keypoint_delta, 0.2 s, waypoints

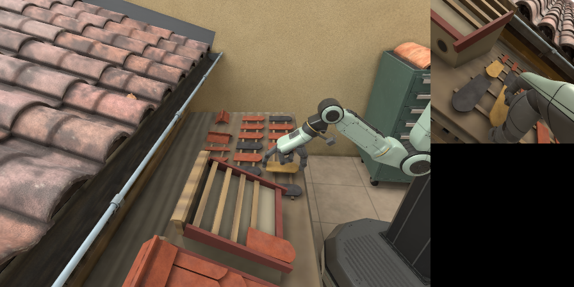R 224 608 701, 1 100 1, -99 1 15, 72, tips 18 7 148, 27 50 77, 4 146 147, -13 45 71. Base. Camera 1468, -6 55 83, 99 10 0

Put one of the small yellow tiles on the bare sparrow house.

R500486500485500502515500498t499506500i500500500m501495502r500500500
